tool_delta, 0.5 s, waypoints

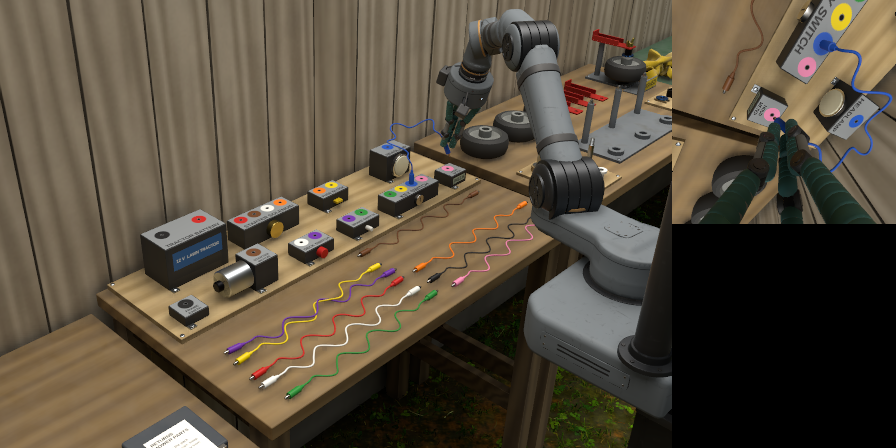R 276 804 1798, -16 94 29, -87 1 -50, 9. Base. Camera 937, 0 50 87, 100 -1 0

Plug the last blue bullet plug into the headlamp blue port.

R413566513477467531491 B500500500
